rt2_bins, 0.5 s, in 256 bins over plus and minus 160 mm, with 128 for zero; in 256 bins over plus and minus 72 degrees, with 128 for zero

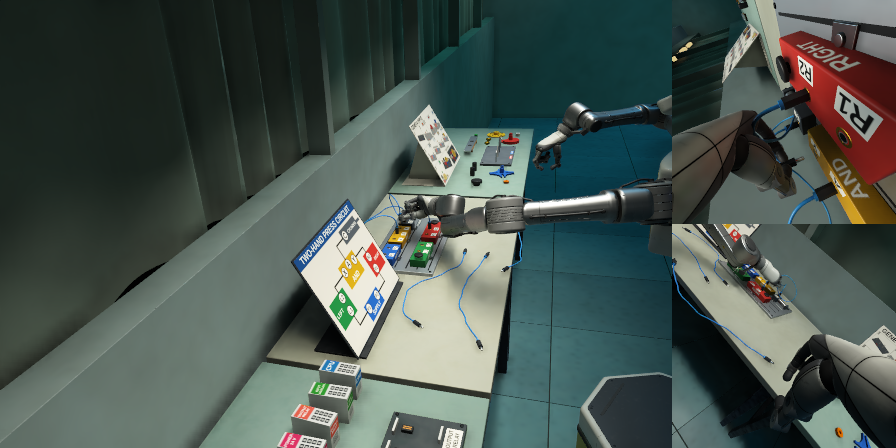R 602 -240 154, 1 0 -100, 75 67 1, 13, tips 16 30 123, 18 71 124, 7 47 80, -11 43 71. L 897 314 90, 79 53 -31, -55 83 0, 0, tips 18 -40 122, 19 -59 123, 7 -49 68, -11 -46 60. Base. Camera -299 1810 899, 66 -64 -40, -72 -69 -8

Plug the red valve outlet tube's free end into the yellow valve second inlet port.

0 128 128 128 128 128 128 224 128 128 128 128 128 128 128 128 128 128 128 128 129 128 122 126 130 128 255 127 128 128 128 128 128 128 128 128 128 128 128 128 128 128
